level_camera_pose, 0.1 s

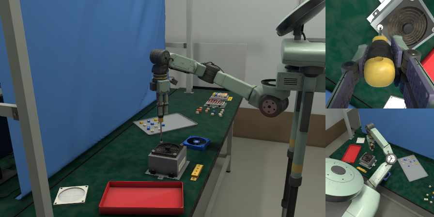R -17 446 1329, 0 100 0, 44 0 -90, 30. Base. Camera 712, -1 31 95, 100 2 0
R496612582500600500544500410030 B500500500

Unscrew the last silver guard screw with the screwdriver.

R496612582500600500544500410021
